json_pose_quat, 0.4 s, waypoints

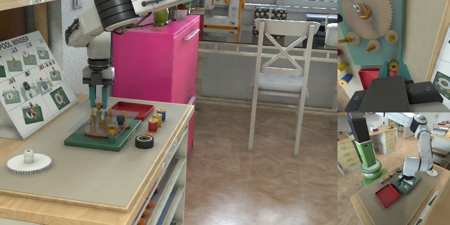R 803 -119 77, 0 0 -100, 99 14 0, 28. Base. Camera 281 1294 554, 19 -93 -32, -98 -21 3
{"arm": {"position": [0.803, -0.119, 0.077], "rotation": [0.001, -0.655, -0.756, -0.001], "gripper": 0.028}, "base": [0.000, 0.000, 0.000]}

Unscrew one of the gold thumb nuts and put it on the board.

{"arm": {"position": [0.803, -0.119, 0.078], "rotation": [0.001, -0.649, -0.761, -0.001], "gripper": 0.040}}
